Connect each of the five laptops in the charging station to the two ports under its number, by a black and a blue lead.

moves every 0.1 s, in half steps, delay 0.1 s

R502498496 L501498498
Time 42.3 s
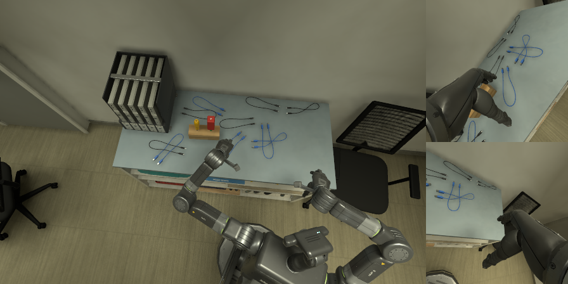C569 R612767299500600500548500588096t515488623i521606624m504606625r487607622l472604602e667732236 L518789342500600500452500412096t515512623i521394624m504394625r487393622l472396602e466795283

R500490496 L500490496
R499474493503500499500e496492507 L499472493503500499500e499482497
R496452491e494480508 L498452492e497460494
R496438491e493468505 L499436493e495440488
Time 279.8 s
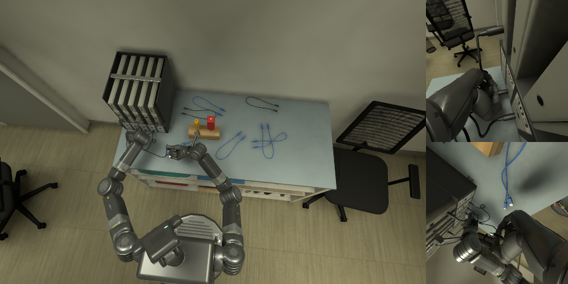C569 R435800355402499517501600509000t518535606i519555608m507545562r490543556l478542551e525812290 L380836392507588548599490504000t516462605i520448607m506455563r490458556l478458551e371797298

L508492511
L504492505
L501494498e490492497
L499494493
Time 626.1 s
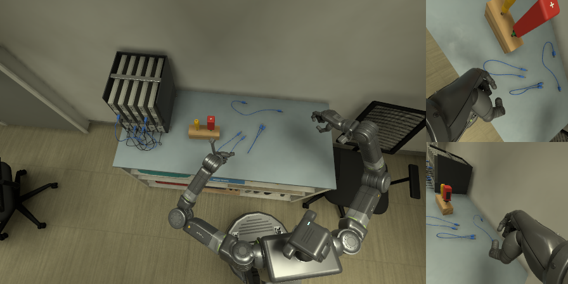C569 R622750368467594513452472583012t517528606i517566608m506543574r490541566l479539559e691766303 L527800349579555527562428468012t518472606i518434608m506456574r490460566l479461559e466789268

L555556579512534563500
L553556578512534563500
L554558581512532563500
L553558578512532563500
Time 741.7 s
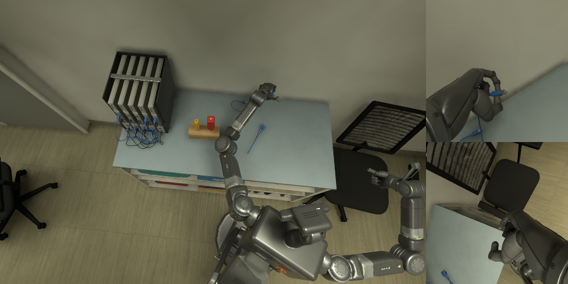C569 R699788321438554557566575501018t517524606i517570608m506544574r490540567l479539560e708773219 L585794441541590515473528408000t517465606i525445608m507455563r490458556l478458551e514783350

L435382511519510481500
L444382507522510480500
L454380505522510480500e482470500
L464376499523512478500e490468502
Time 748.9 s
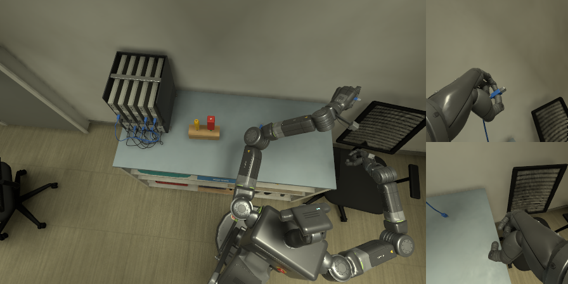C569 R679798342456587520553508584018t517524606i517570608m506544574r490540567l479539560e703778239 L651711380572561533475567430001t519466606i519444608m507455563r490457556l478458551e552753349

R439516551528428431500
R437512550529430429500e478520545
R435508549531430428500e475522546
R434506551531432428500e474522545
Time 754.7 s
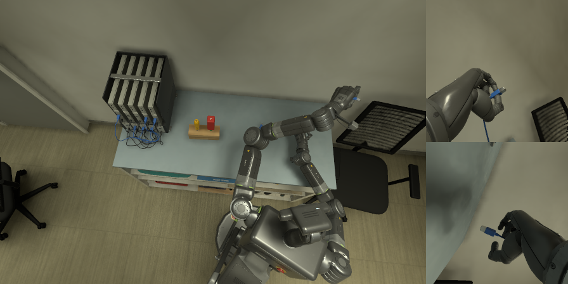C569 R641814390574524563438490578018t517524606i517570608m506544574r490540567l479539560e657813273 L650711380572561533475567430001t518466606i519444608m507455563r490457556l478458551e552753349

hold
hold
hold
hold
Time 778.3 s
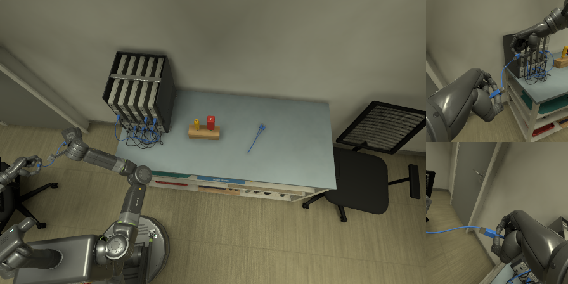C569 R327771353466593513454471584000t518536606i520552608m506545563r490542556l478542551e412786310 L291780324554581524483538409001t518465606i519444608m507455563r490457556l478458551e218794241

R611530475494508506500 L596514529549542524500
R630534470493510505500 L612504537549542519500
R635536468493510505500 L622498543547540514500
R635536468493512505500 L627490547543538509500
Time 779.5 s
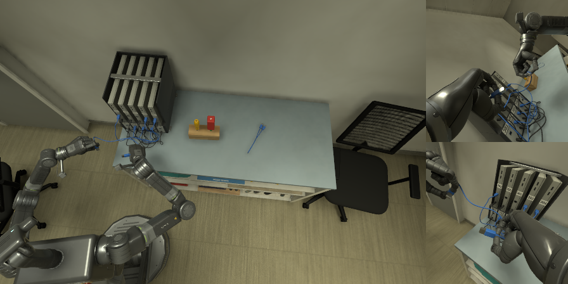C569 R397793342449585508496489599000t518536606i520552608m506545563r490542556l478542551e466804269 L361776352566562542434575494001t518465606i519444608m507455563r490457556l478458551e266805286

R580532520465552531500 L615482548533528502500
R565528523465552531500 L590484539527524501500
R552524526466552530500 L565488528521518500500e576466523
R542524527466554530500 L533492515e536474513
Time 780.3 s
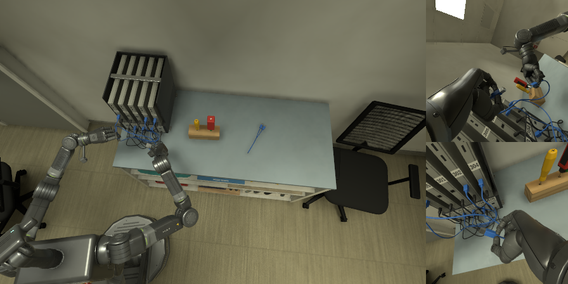C569 R417803354424562520555546569000t518536606i520552608m506545563r490542556l478542551e466807266 L382773361573554541435573521001t518465606i519444608m507455563r490457556l478458551e288797294

R522518532466552530500
R522516532468554530500
R521514534468554530500
R519516533465554531500
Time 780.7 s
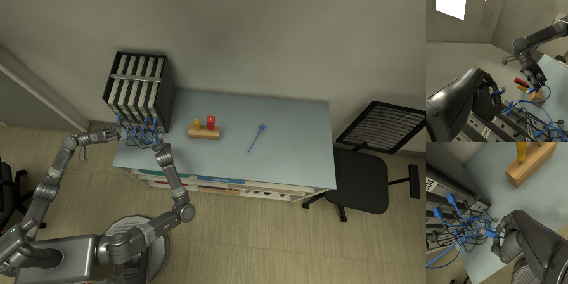C569 R421806360421553533562568540000t518536606i520552608m506545563r490542556l478542551e461808272 L382773361573554541435573521001t518465606i519444608m507455563r490457556l478458551e288797294

R518518534466552530500
R511528538466552530500
R504540543470548527500
R491554543478534520500
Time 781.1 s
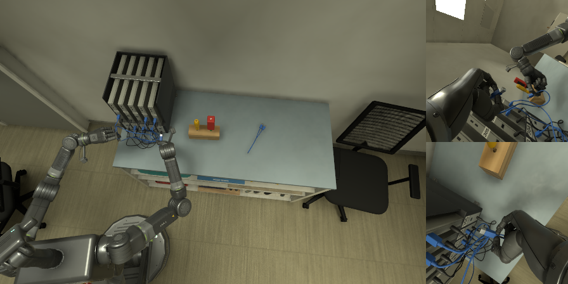C569 R424813370426546549552585499000t517536606i520552608m506545563r490542556l478542551e455809279 L382773361573554541435573521001t518465606i519444608m507455563r490457556l478458551e288797294

R480562542490520510500
R471564537
R469560533500502500500
R470544527
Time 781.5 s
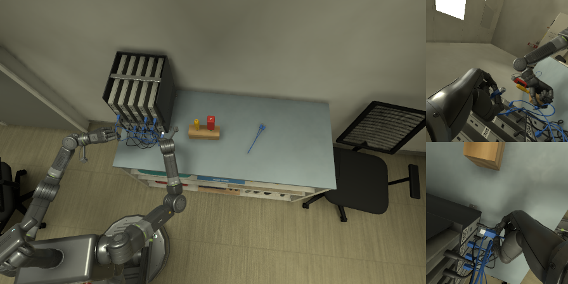C569 R420824377427545552549587494000t517536606i520552608m506545563r490542556l478542551e448813282 L382773361573554541435573521001t518465606i519444608m507455563r490457556l478458551e288797294

R473528524
R476514519
R481508515
R486502509
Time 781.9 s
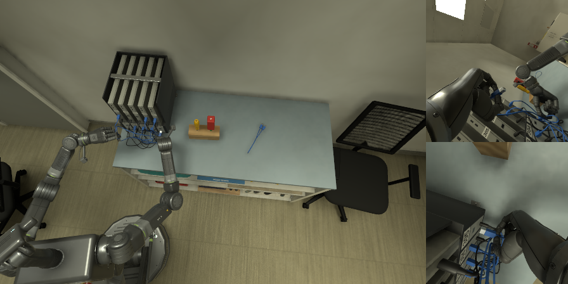C569 R415829381427545552550587494000t517536606i520552608m506545563r490542556l478542551e444814285 L382773361573554541435573521001t518465606i519444608m507455563r490457556l478458551e288797294

hold
hold
R499496497
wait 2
Lt500489494i502512492
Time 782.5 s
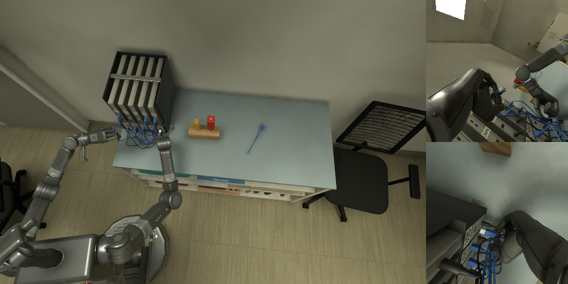C569 R415829382427545552550587494000t517536606i520552608m506545563r490542556l478542551e444814285 L382773361573554541435573521001t518465606i519444608m507455563r490457556l478458551e288797294

R496496498 L493496496
hold
hold
hold
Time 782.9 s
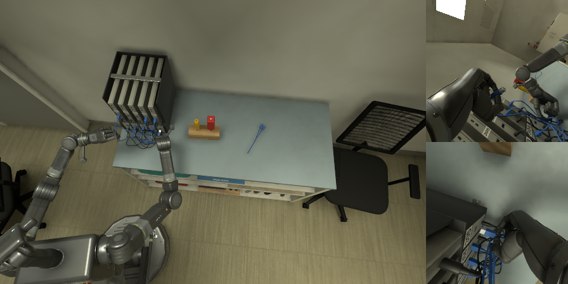C569 R414829382427545552550587494000t517536606i520552608m506545563r490542556l478542551e444814285 L381773361573554541435573521001t518466606i519444608m507455563r490457556l478458551e288797294

hold
hold
hold
hold
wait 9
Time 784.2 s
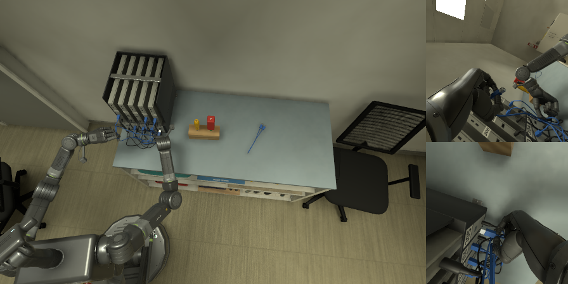C569 R414829382427545552550587494000t517536606i520552608m506545563r490542556l478542551e444814285 L381773361573554541435573521001t518466606i519444608m507455563r490457556l478458551e288797294

hold
hold
hold
hold
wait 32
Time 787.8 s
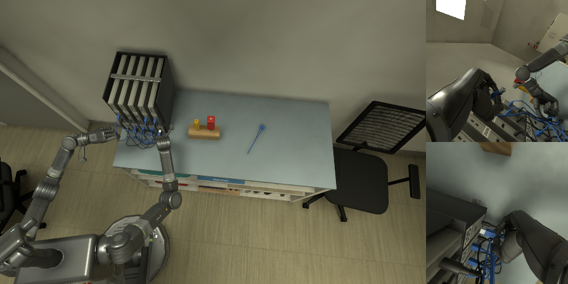C569 R414829382427545552550587494000t517536606i520552608m506545563r490542556l478542551e444814285 L381773361573554541435573521001t518466606i519444608m507455563r490457556l478458551e288797294

hold
hold
hold
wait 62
R497498501499500493500
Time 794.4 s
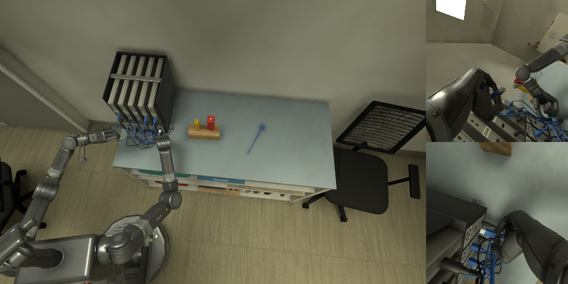C569 R414829382427545552550587494000t517536606i520552608m506545563r490542556l478542551e444814285 L381773361573554541435573521001t518466606i519444608m507455563r490457556l478458551e288797294

R497500505497502485500
R497498510497502485500
R498498512498500490500
R499498511500500496500
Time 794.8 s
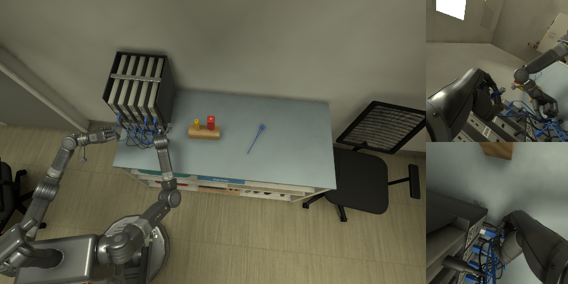C569 R414829384432552551556582492000t517536606i520552608m506545563r490542556l478542551e442812288 L381773361573554541435573521001t518466606i519444608m507455563r490457556l478458551e288797294

R501498507
R500496504
R500496504
R501494503
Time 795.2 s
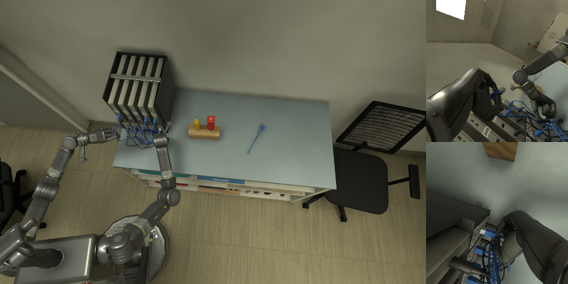C569 R415829385432552551557582492000t517537605i520552608m506545563r490542556l478542551e442811289 L381773361573554541435573521001t518466606i519444608m507455563r490457556l478458551e288797294

R504490502
R505486503
R505484503
R506484506
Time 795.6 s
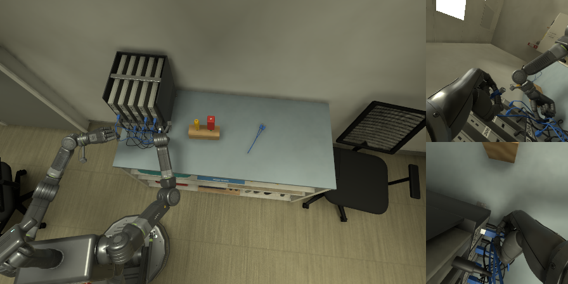C569 R415828385432552551557582492000t517537605i520552608m506545563r490542556l478542551e442811289 L381773361573554541435573521001t518466606i519444608m507455563r490457556l478458551e288797294

R507484508
hold
R502490505
hold
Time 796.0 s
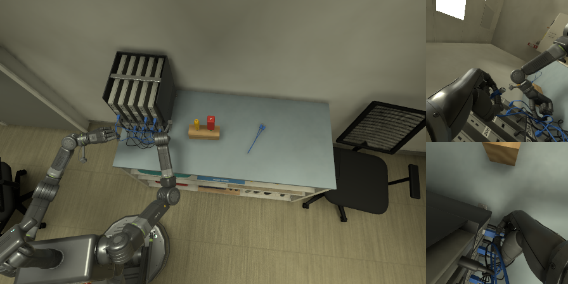C569 R416827386432553551557582492000t517537605i520552608m506545563r490542556l478542551e441810290 L381773361573554541435573521001t518466606i519444608m507455563r490457556l478458551e288797294

hold
hold
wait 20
Lt499488494
hold
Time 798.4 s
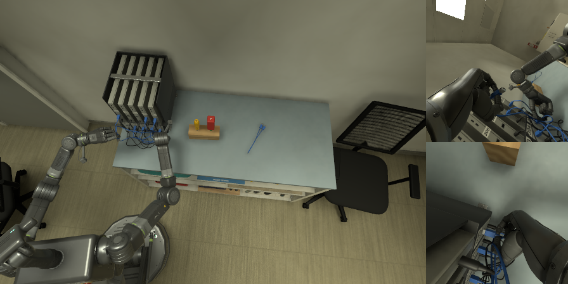C569 R416827386432553551557582492000t517537605i520552608m506545563r490542556l478542551e441809290 L381773361573554541435573521001t517466606i519444608m507455563r490457556l478458551e288797294

hold
hold
hold
hold
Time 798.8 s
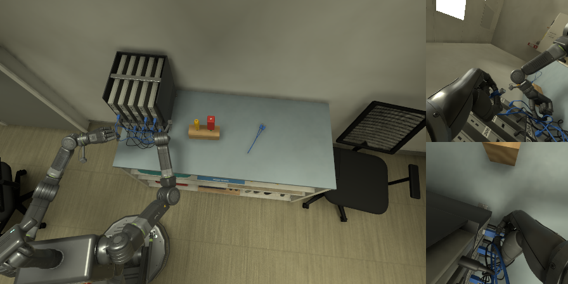C569 R416827386432553551557582492000t517537605i520552608m506545563r490542556l478542551e441809290 L381773361573554541435573521001t516465606i519444608m507455563r490457556l478458551e288797294

hold
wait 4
Lt502489494
hold
R502490505
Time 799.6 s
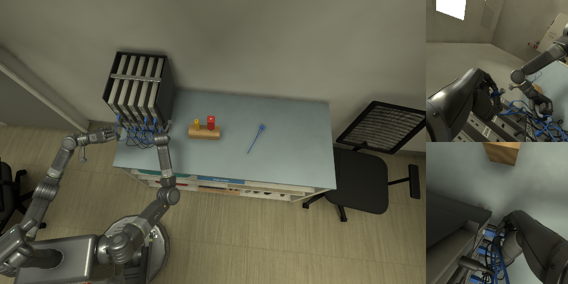C569 R416827386432553551557582492000t517537605i520552608m506545563r490542556l478542551e441809290 L381773361573554541435573521001t516465606i519444608m507455563r490457556l478458551e288797294

R502486508
R505484507
R505484507
hold
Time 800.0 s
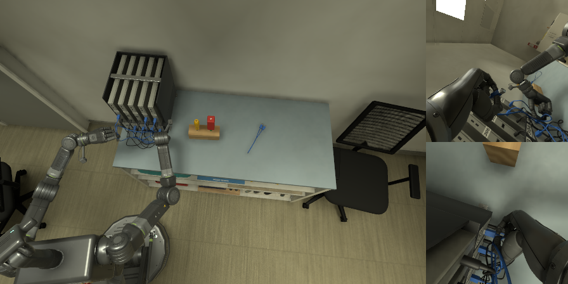C569 R416826386432553551557582491000t516537604i520552608m506545563r490542556l478542551e441809291 L381773361573554541435573521001t516465606i519444608m507455563r490457556l478458551e288797294

R502488508
hold
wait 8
Lt503489494
hold
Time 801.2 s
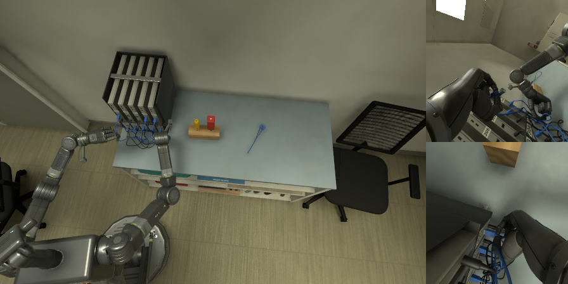C569 R417826386432553551557582491000t516538604i519553608m506545563r490542556l478542551e441809291 L381773361573554541435573521001t516465606i519444608m507455563r490457556l478458551e288797294

hold
hold
hold
hold
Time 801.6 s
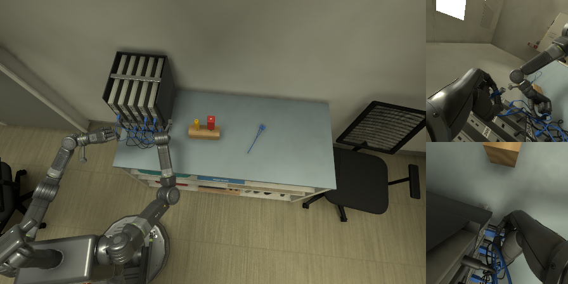C569 R417826386432553551557582491000t516538604i519553608m506545563r490542556l478542551e441809291 L381773361573554541435573521001t518466606i519444608m507455563r490457556l478458551e288797294

hold
hold
hold
hold
hold
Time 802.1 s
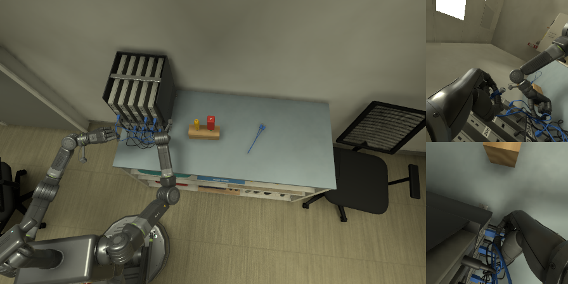C569 R417826386432553551557582491000t516538604i519553608m506545563r490542556l478542551e441809291 L381773361573554541435573521001t518466606i519444608m507455563r490457556l478458551e288797294

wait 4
R501490512
R500494516
R499494520
R499496520
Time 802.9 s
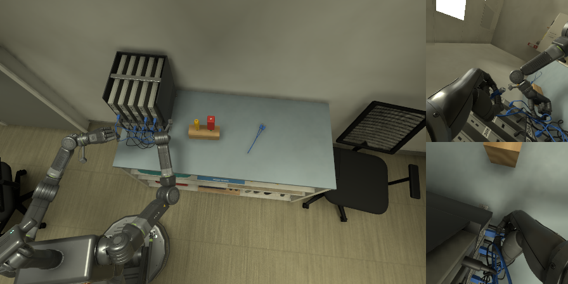C569 R416827387432553551557582491000t516538604i519553608m506545563r490542556l478542551e441808291 L381772360573554541435573521001t518466606i519444608m507455563r490457556l478458551e288797294

R498494517
R500494513
R502494510
R502494505
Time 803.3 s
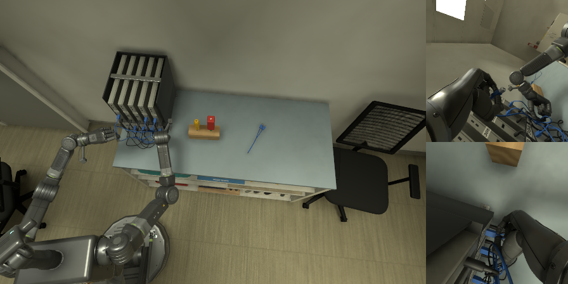C569 R416827388432553551557582492000t516538604i520552608m506545563r490542556l478542551e440808292 L381772360573554541435573521001t518466606i519444608m507455563r490457556l478458551e288797294

R500494500
R500496496
hold
hold
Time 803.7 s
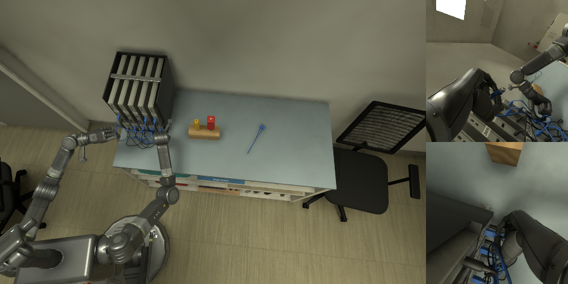C569 R416827387432552552557582492000t517537604i520552608m506545563r490542556l478542551e441809291 L381773361573554541435573521001t518466606i519444608m507455563r490457556l478458551e288797294

hold
hold
hold
hold
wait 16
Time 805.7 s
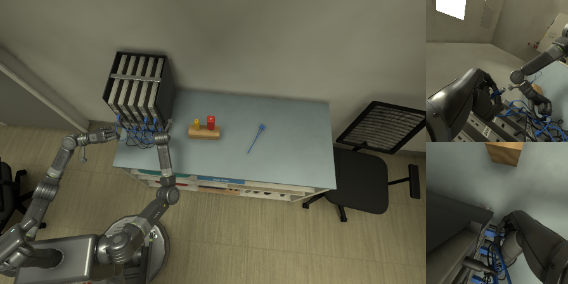C569 R416827387432552551557582492000t517537604i520552608m506545563r490542556l478542551e441809291 L381773361573554541435573521001t518466606i519444608m507455563r490457556l478458551e288797294

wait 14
Lt500488493
hold
hold
hold
